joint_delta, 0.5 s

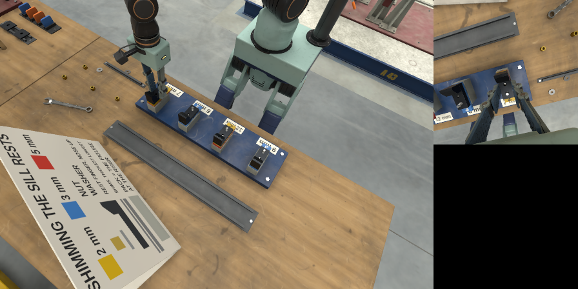R joints 24 23 -6 117 6 40 -34, 409 -207 92, 3 1 -100, -1 -100 -1, 29. Torso joints 381. Base. Camera 752 194 689, -43 -20 -88, -55 83 8

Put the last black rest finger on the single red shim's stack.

R501509502502502488498492
